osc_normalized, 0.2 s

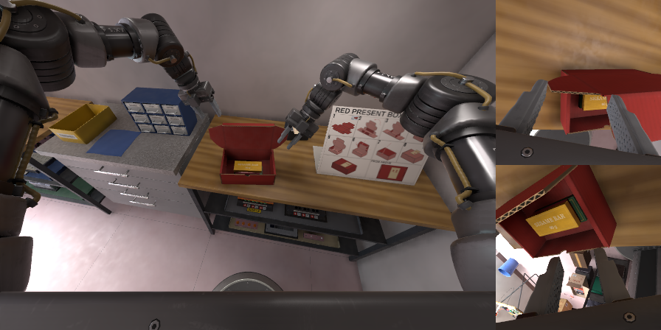R 608 -145 185, -16 50 -85, -32 -84 -44, 34. L 700 148 254, 16 -30 -94, -20 -94 27, 66. Base. Head 0 50. Camera 128 0 624, 64 0 -77, 0 -100 0

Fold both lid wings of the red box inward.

[0.083, -0.065, 0.078, 0.009, -0.151, 0.317, 0.33, 0.021, 0.038, -0.017, 0.025, -0.052, -0.354, -0.11, 0.000, 0.000, 0.000, 0.000, 0.000]
